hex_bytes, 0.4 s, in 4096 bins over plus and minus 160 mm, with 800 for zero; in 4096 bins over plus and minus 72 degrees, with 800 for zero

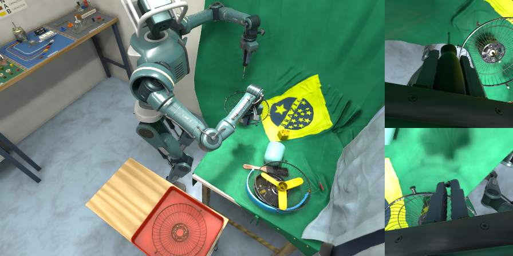R 243 904 739, -2 100 -1, -96 -2 -29, 8. L 272 773 1094, 0 100 -1, 32 -1 -95, 29. Base. Camera 1820, -3 78 62, 100 4 0

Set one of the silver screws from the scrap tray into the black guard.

3BD4D37AD8097FF714EEF800800800800800800FFF800800800
